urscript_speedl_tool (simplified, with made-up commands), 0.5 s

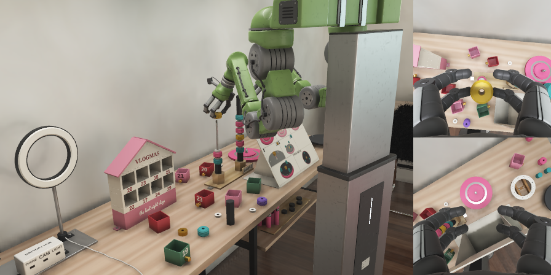R 259 362 1774, -14 94 31, 92 0 40, 52, tips 18 -34 133, 18 34 133, -18 33 133, -18 -34 133. L 14 355 1502, -39 88 27, 57 0 82, 33, tips 18 25 131, 18 -24 130, -18 -25 131, -18 25 131. Base. Camera 674, -1 29 96, 100 4 0

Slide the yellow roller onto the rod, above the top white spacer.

right: speedl(in_tool([0.000, 0.000, 0.000, 0.00, 0.00, 0.00]), a=5)
right: rq_move(150)
right: set_thumb([0.000, 0.000, 0.000])
right: set_index([0.000, 0.000, 0.000])
right: set_middle([0.000, 0.000, 0.000])
right: set_ring([0.000, 0.000, 0.000])
left: speedl(in_tool([-0.010, 0.000, 0.030, 0.00, 0.00, 0.00]), a=5)
left: rq_move(189)
left: set_thumb([0.000, 0.000, 0.000])
left: set_index([0.000, 0.000, 0.000])
left: set_middle([0.000, 0.000, 0.000])
left: set_ring([0.000, 0.000, 0.000])
set_base([0.000, 0.000, 0.000])
